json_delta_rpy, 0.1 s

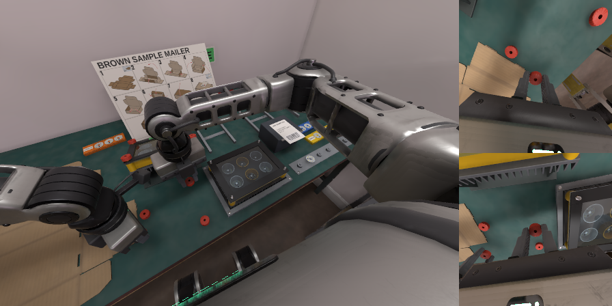R 359 -9 84, -1 -1 -100, 17 -99 1, 24. L 277 135 59, 0 0 -100, -88 -48 0, 24. Base. Head -23 50. Camera 111 -29 463, 59 -25 -77, -39 -92 0

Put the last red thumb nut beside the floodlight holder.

{"right": {"position": {"x": 0.6, "y": 0.4, "z": -14.5}, "rotation": {"roll": 0.0, "pitch": 0.0, "yaw": -0.6}, "grip": 0.18}, "left": {"position": {"x": 0.7, "y": 0.0, "z": -10.6}, "rotation": {"roll": 0.4, "pitch": -0.1, "yaw": -5.7}, "grip": 0.17}}
